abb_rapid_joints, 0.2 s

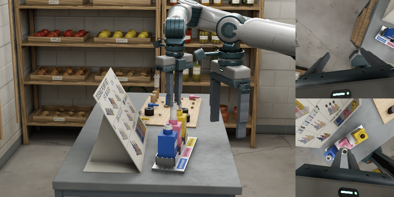R joints 107 27 -101 91 -75 86 -41, 639 -117 198, 0 0 -100, -97 -25 0, 22. L joints 107 42 -95 82 -79 98 -139, 674 312 254, 0 0 -100, 0 -100 0, 128. Torso joints 710. Base. Camera 1323 1401 679, -35 -90 -27, -93 36 0
T_ROB_R: MoveAbsJ [106.7,26.6,-101.2,91.5,-75.4,86.3,-41.3], vmax, fine, tool0;
T_ROB_R: g_MoveTo 22.1;
T_ROB_L: MoveAbsJ [106.8,42.2,-94.6,82.4,-78.6,98.2,-139.4], vmax, fine, tool0;
T_ROB_L: g_MoveTo 128.0;
Set_torso [709.9];
Set_base [0.0,0.0,0.0];

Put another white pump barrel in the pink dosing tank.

T_ROB_R: MoveAbsJ [105.1,26.8,-102.8,92.5,-76.9,83.8,-40.8], vmax, fine, tool0;
T_ROB_R: g_MoveTo 0.1;
T_ROB_L: MoveAbsJ [106.8,42.2,-94.6,82.5,-78.6,98.1,-139.4], vmax, fine, tool0;
Set_torso [710.8];
Set_base [0.0,0.2,0.0];
